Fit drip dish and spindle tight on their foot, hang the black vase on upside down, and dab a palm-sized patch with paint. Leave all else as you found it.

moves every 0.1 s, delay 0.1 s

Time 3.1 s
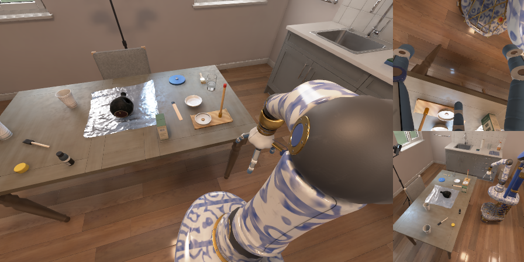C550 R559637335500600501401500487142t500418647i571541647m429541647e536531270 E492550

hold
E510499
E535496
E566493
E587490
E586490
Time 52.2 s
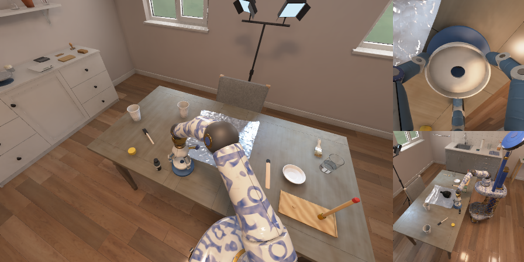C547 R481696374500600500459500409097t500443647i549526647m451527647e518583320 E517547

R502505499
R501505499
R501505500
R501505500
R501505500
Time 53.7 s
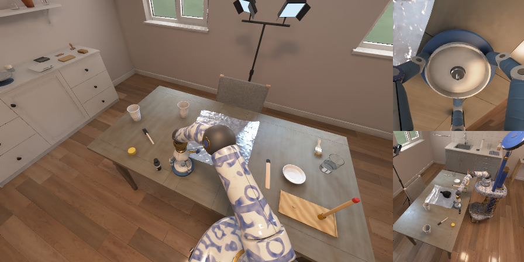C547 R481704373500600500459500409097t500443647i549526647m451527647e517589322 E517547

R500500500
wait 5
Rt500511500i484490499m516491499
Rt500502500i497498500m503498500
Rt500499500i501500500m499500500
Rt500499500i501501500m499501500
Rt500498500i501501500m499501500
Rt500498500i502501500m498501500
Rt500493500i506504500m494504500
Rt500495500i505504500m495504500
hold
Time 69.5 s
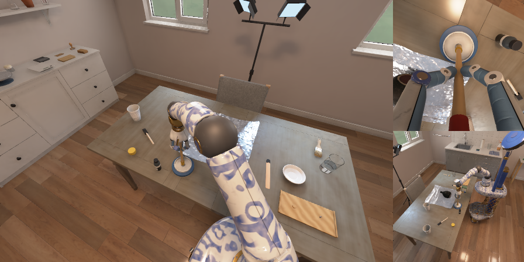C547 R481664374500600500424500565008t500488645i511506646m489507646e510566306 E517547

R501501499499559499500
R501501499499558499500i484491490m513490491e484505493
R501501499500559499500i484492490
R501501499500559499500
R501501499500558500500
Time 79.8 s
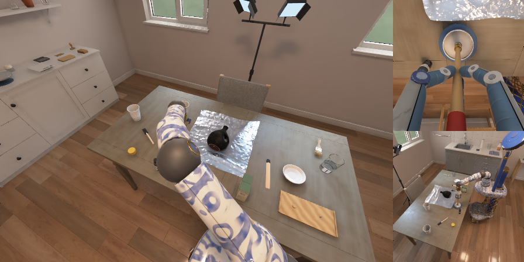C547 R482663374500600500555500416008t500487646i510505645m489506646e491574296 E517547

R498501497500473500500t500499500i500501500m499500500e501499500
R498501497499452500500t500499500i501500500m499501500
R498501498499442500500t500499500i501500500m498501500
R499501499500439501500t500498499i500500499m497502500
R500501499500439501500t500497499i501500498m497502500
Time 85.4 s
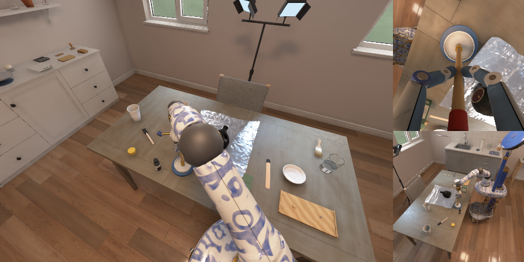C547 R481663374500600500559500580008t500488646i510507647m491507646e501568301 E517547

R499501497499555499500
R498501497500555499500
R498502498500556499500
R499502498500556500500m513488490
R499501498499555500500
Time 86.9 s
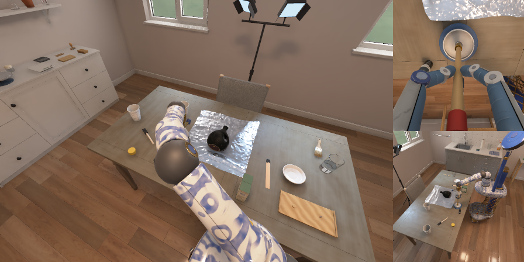C547 R481663374500600501555501416009t500486647i511506647m491506646e490575296 E517547

R500502500500455500500t500499500i501500500m499501500
R499501500500445500500t500498500i502500500m499501500
R499500500500443501500t500498499i502500499m499501499
R500500500500444501500t500496499i503501499m497502499
R501500500500444501500t500497500i503500499e509495504
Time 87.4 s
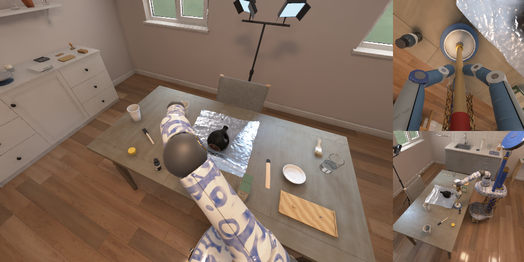C547 R481664373500600500600500496015t500483646i514508647m488507645e496571299 E517547

R500499500500445501500m498502500
R500499500500445501500i502501500m497502501
R501499500500444501500i500501500
R500500500500444501500
R499499500501444501500m498500501
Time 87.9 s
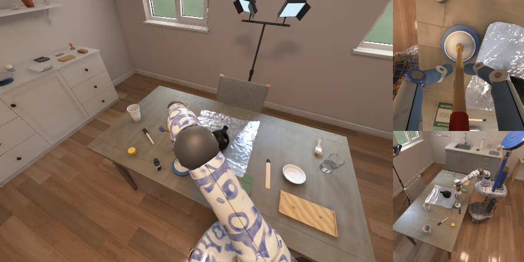C547 R481664373500600500563500578021t500481647i517509646m485509646e500569301 E517547

R500499500501445500500m499500501
R501500500500444500500
R501500500500444500500
R500499500500445501500
R500499500500445501500
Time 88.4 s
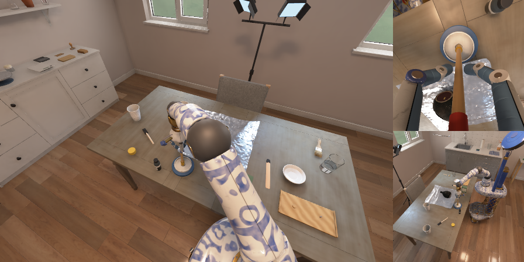C547 R481664373500600500465500594022t500481647i516509646m484509647e507566304 E517547

R500500500500445500500e509499505
R500500500500444500500
R500500500500444500500
R501499500500445501500
R500499500500445501500
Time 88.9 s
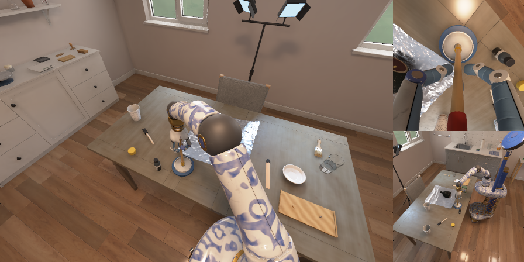C547 R481664373500600500400500508022t500481647i516509646m484509647e515566308 E517547

R500499500500445500500
R500500500500444500500
R501500500500445500500
R501500500500445501500e509501504
R500500500500444501500
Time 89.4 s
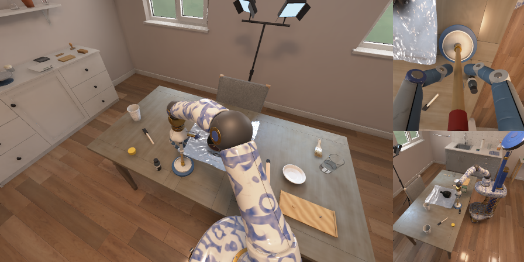C547 R481664373500600500442500418022t500481647i516509646m484509647e521566311 E517547

R500500500500444500500
R501499500500448500500t500503500i498499500m503498500
R500499500500468501500t500505500i496498500m505497500
R500500500500489501500t500505500
R500500500t500505500i496498501m505497500
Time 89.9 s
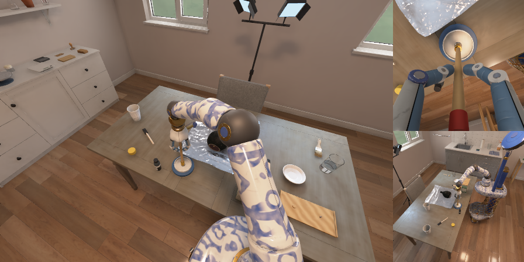C547 R481664373500600500510500400014t500485647i514508646m487507647e525568314 E517547

Rt500505500i496498500m505497500
Rt500501500i496498500m501499500
Rt500503498i496498498m505497497
Rt500508495i490494494m511494493
Rt500513493i486492491m516491490
Rt500510495i489493493m513493492
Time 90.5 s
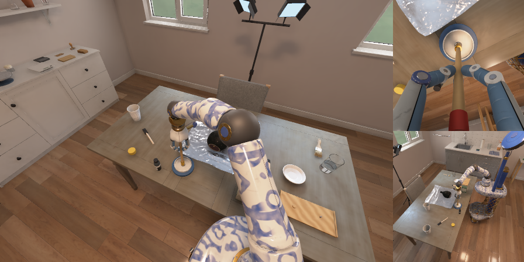C547 R481664373500600500509500400009t500487647i511506647m490506647e525568314 E517547

R500499500501504500500m512493493
R500499499500523499500
R500500499500544499500
R500500500500554500500t500511495i488494493m512492492
R501500499500556500500t500512494i486494492m513490491
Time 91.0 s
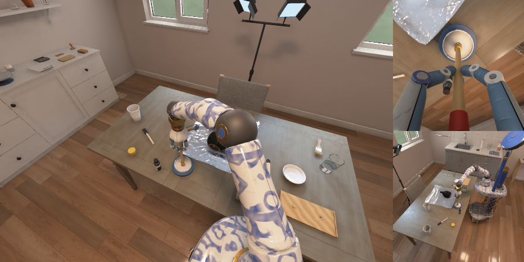C547 R481664373500600500476500403009t500487646i512505646m490506647e523567313 E517547

R500500499500556500500t500513494i484493491m515489491
R500500499499556499500t500514493i483493490m515489490
R500500499499556499500
R500500499500556499500m516489489
R500500499500556500500
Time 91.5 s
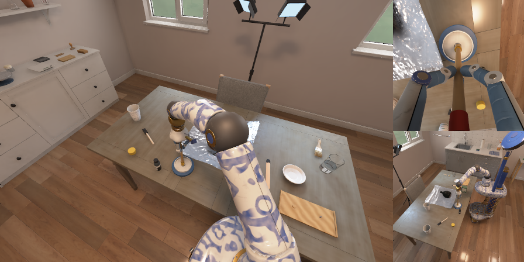C547 R481664374500600500404500472008t500488646i511506646m490506647e517566309 E517547

R500500499500556500500e485500492
R500500498500556500500
R499500498499556500500t500513493m515488489
R500501499499556500500
R499501499499556499500
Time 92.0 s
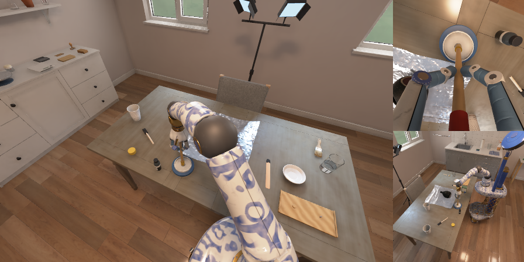C547 R481664374500600500436500577008t500488646i511506646m490507647e509566305 E517547

R499501498500556499500
R499501499500556499500
R500501499500557500500
R499501499500557500500
R499501499499556500500e485506493
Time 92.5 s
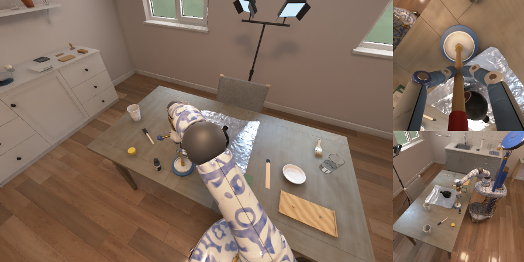C547 R481664374500600500525500597008t500488646i511506646m490507646e504567303 E517547

R499501499499556500500m515487490
R499501499500556499500
R500501499500556499500
R500501499500556499500
R500502499499556499500
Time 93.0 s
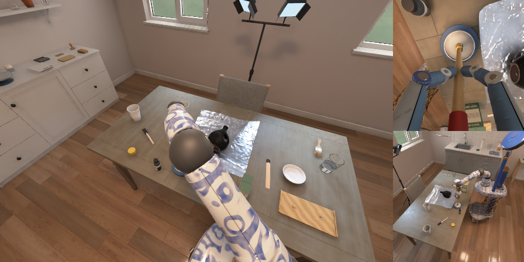C547 R481664374500600500596500526008t500488646i511506646m490506646e497570300 E517547

R499502499499556500500
R500502499500556499500
R500502499500556499500e486510494
R500502499499552499500
R500502499499534500500
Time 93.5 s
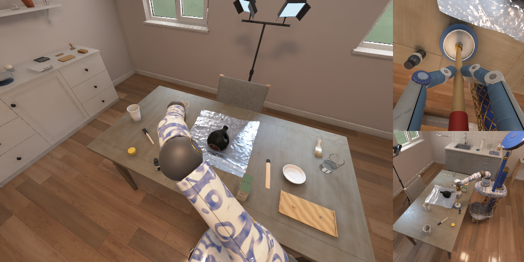C547 R481664374500600501571500430008t500488646i511506646m490506646e491574297 E517547

R500502499500512500500
hold
hold
R500500500500500500500
Ri483494490m514487490
hold
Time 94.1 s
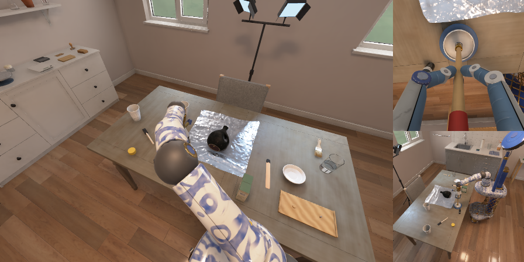C547 R481664374500600501547501412008t500488646i511506646m490506646e489575296 E517547

hold
R500500500500500500500
hold
hold
hold
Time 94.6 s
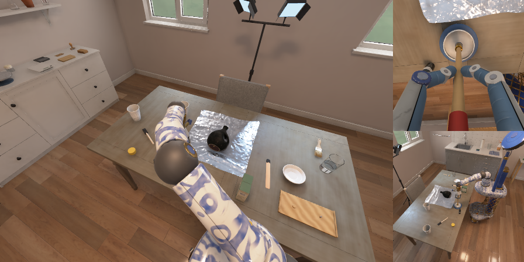C547 R481664374500600501547501412008t500488646i511506646m490506646e489575296 E517547

R500501499500499500500t500509496i488495494m510491493
R500502499499493500500t500503499i497498499m503497499
R500503499499474500500t500499500i501500500m500501500
R500504499500455500500t500499500i502500500m499501500
R500503499500445500500t500498500i502500500m499502500
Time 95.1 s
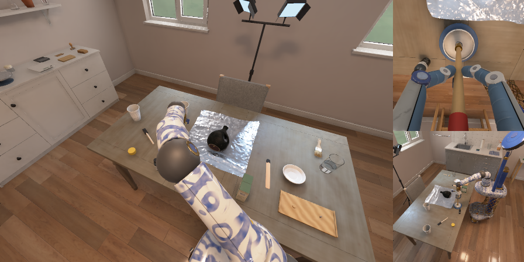C547 R481665373500600500575500434012t500486647i512508647m488505647e491574297 E517547

R500502500500443501500i502500500m498502500
R500502500500443501500t500496499i504501499m495504500
R500501500501443501500i504502500
R500501500500443501500t500497500i503501500e509495504
R500501500500444501500
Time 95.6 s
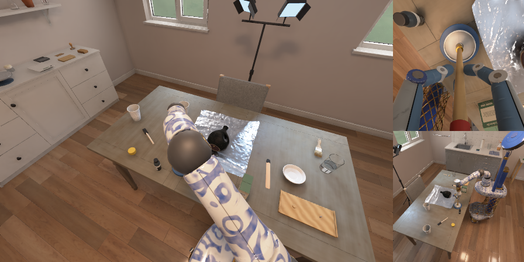C547 R481666373500600500594500534021t500482646i516510646m484509647e497571301 E517547

R500502500500443501500
R501502500500443501500
R500502500500443501500
R500502500500447500500
R500501500500466500500
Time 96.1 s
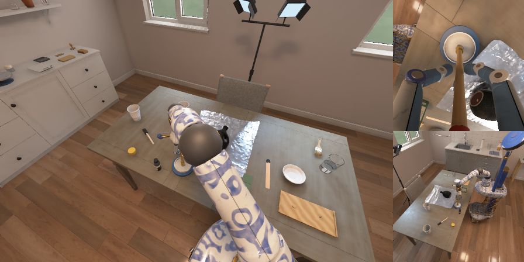C547 R481667373500600500518500598022t500481647i517509646m483510647e504569304 E517547

hold
hold
hold
R500503500
R500506500
R500508500
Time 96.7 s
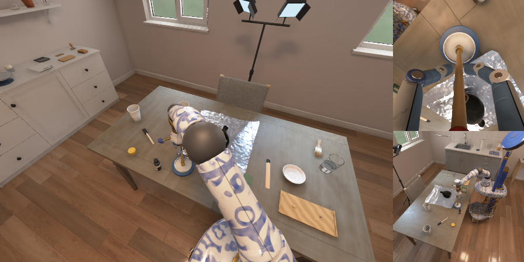C547 R481667374500600500508500600022t500481647i517509646m483510647e504568304 E517547

R500510500
R500511500t500505500i496498500m505497500
hold
Rt500505500i496498500
Rt500505500i496498500m505497500
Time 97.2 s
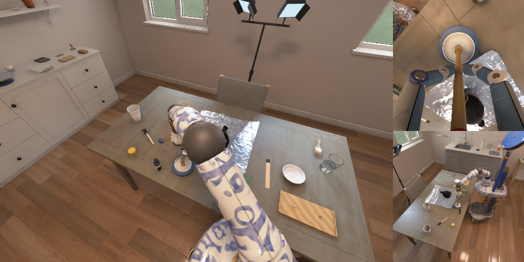C547 R481668374500600501508499600014t500486647i513508647m487508647e504569305 E517547

R500511499t500505500i496498500m501500499
R500512499499500500500t500501500i496498500
R500514499t500502499i499499499m504498498
R500516500t500511494i487492492m516491492
R501517499t500521488i476486482m527484482
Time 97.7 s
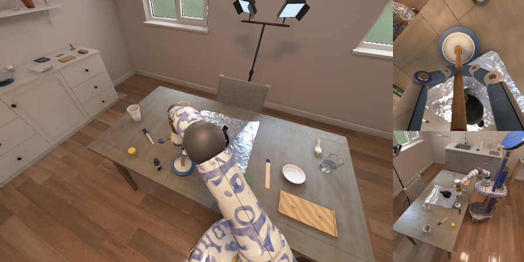C547 R481668375500600501507499600010t500488647i511506646m488507647e504569306 E517547

R500518499t500527482i470483474m533481473
R500519499499513500500t500526483
R500519499499533500500i471483475
R500519499498548499500
R500520499498553500500
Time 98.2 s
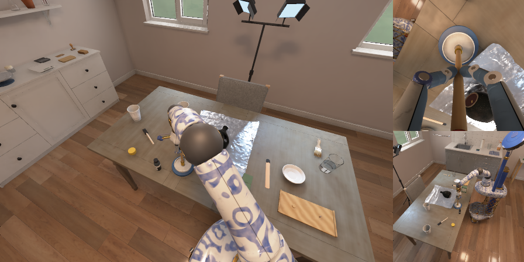C547 R481668375500600501546499589007t500490646i510505646m489507647e502570305 E517547

R500520499499553500500
R501520499499554499500
R501520499498550499500
R500520498498542500500
R500520498499536500500
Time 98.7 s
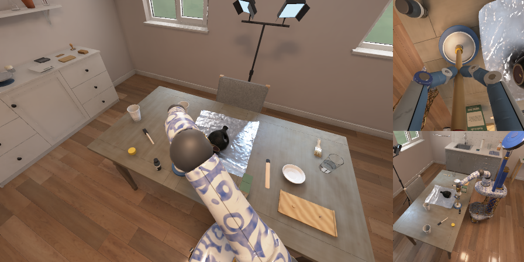C547 R481668375500600501597500526007t500490646i510505646m489507647e497572303 E517547

R500519498499534499500
R500519498498534500500
R500520498498534500500
R500520498499534500500
R500520498499534500500
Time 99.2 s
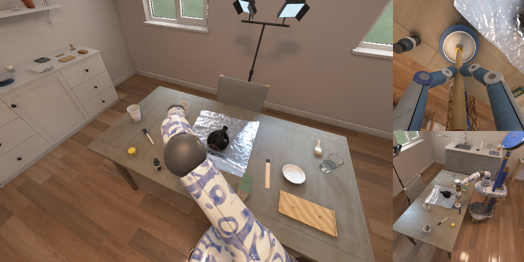C547 R481668375500600501592501460007t500490646i511504646m491508646e493574300 E517547

R500520498499534499500
R500519498499534499500
R500519498499527500500
R501519499499514499500
R501519499499505499500
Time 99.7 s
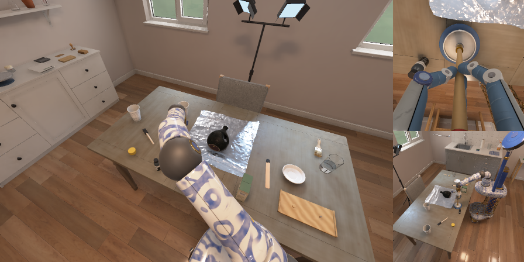C547 R481667375499600501564501423007t500490646i513500645m495510646e491575300 E517547

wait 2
Rt500518489i476492485m519483484
Rt500492502i496505500m497495500
Rt500446504i540531506m457521506
Rt500418492i568544495m422540492
Rt500415478i578551480m420542483
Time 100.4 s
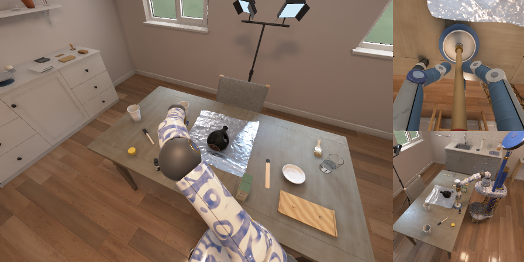C547 R481667375500600501563501422083t500444652i542521653m462525653e491576300 E517547

Rt500451480i546529482m445528478
Rt500476484i525517482m473513481
Ri510507491m489506491
hold
hold
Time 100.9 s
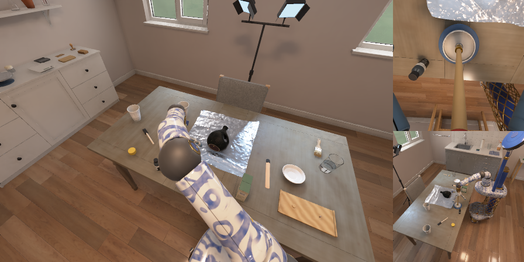C547 R481667375500600501563501422142t500393630i594554630m405555629e491576299 E517547

hold
R500504500
R500504499
R500491499
R501472499
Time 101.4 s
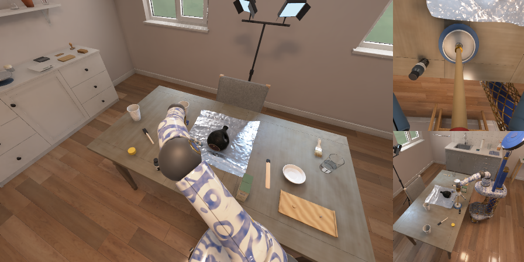C547 R481666374500600500563500422142t500391627i595555629m405555629e491575298 E517547

R502457501501501501500
R504454501502500502500t500503503i497498502m503498502
R510467504504496505500t500509508i492495506m508495506
R517484508508493509500t500512510i489493508m511494507
R525503511514490512500t500512509i489494508m511494508
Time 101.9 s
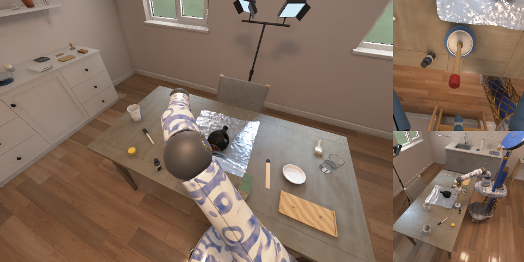C547 R484648375494600505565508425142t500397632i590552633m409552632e496565294 E517547

R531516512520487511500t500506504i494497504m508495506
R534523513524485506500t500504503i496498503m504497503
R533524513526484500500t500501501i497498502m503498502
R530523512525486493500t500508504i488493507m511494506
R527521511523488487500t500500499i501500500m499500500
